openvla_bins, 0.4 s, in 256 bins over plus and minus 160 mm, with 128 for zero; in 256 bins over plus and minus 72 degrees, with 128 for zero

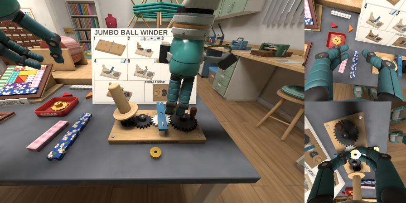R 53 10 270, -5 79 61, -16 59 -79, 16, tips 0 -18 145, 12 15 146, -12 15 146. L -244 -99 251, -1 38 93, 99 -11 5, 31, tips 0 25 146, 12 -24 147, -12 -23 146. Base. Head 0 32. Camera 252, 0 -85 -53

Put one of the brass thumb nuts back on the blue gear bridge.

112 108 167 123 71 83 3 128 128 128 128 128 128 128 128 128 128 128 128 128 128 128 64 128 128 128 128 128 128 128 128 128 128 128 128 128 128
